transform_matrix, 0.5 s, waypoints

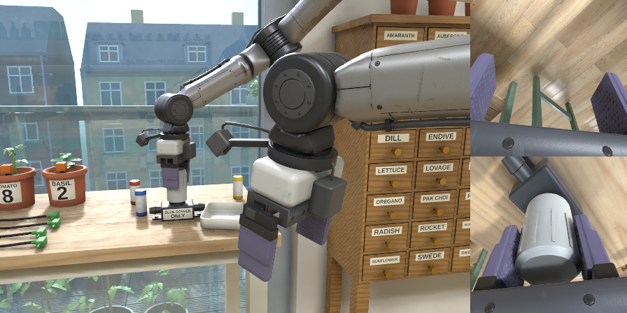R 390 -543 95, 0 0 -100, -70 -72 0, 48. L 446 5 152, 2 -20 -98, -94 -33 5, 94. Base. Camera 680 338 331, -45 -87 -19, -89 46 -1
right matrix: 0.718 -0.696 0.001 0.390 -0.696 -0.718 0.000 -0.543 0.001 0.000 -1.000 0.095; gripper: 0.048
left matrix: 0.330 -0.944 0.021 0.446 -0.923 -0.327 -0.202 0.005 0.197 0.047 -0.979 0.152; gripper: 0.094
base: 0.000 0.000 0.000

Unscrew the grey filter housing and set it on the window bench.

right matrix: 0.971 -0.238 0.000 0.389 -0.238 -0.971 -0.001 -0.542 0.001 0.001 -1.000 0.098; gripper: 0.038
left matrix: 0.330 -0.944 0.021 0.445 -0.923 -0.327 -0.202 0.004 0.197 0.047 -0.979 0.152
